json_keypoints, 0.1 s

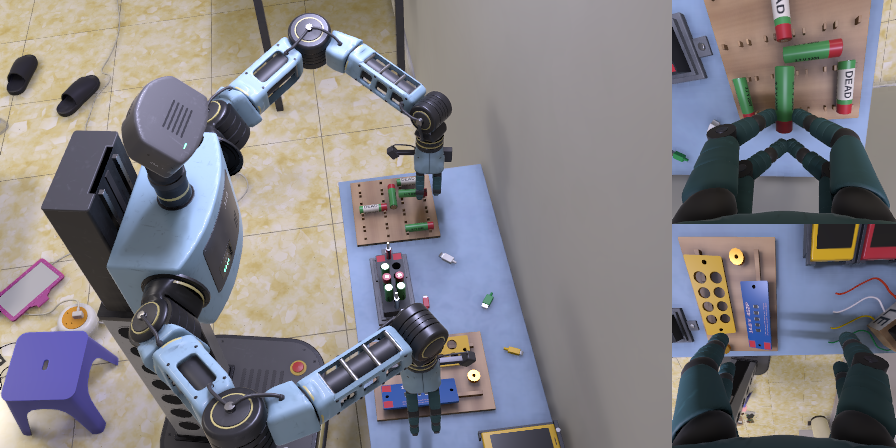R 502 -247 155, 0 0 -100, 19 -98 0, 112, tips 19 -66 131, 19 66 131, -19 66 131, -19 -66 131. L 496 282 68, -2 -14 -99, -4 99 -14, 12, tips 19 14 130, 19 -14 130, -19 -2 128, -19 9 129. Base. Camera 531 -813 1411, -14 59 -80, 99 11 -9
{"right": {"points": [502.1, -247.3, 274.7, 489.8, -182.3, 154.8, 514.5, -311.7, 154.6], "thumb": [18.6, -65.9, 131.1], "index": [18.6, 65.7, 131.2], "middle": [-18.6, 65.7, 131.2], "ring": [-18.6, -65.7, 131.2]}, "left": {"points": [497.6, 299.0, 186.8, 495.0, 297.9, 65.8, 496.3, 266.6, 70.1], "thumb": [19.0, 14.1, 130.2], "index": [18.6, -13.8, 130.4], "middle": [-18.6, -1.5, 128.2], "ring": [-18.6, 8.6, 128.6]}, "base": [0.0, 0.0, 0.000]}

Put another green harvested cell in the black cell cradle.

{"right": {"points": [502.3, -247.2, 274.4, 490.0, -182.3, 154.5, 514.7, -311.6, 154.3], "thumb": [18.6, -65.8, 131.2]}, "left": {"points": [481.9, 307.9, 227.7, 491.6, 274.0, 112.5, 487.2, 255.7, 119.3], "thumb": [18.9, -3.4, 122.0], "index": [18.6, 14.0, 115.5], "middle": [-18.6, 18.9, 114.4], "ring": [-18.6, -13.7, 116.0]}, "base": [-0.1, 0.1, 0.000]}
